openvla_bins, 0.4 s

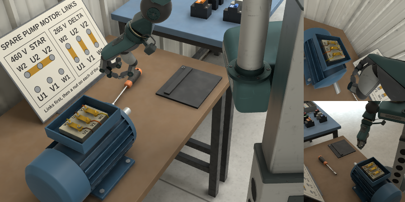R -89 -64 1052, 7 74 67, -99 -3 13, 0, tips 18 35 106, 19 55 108, 6 45 64. Base. Camera 868, -6 -77 -64

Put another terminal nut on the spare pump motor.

84 167 86 130 101 105 0 128 128 128 128 128 128 128 128 128 128 128 128
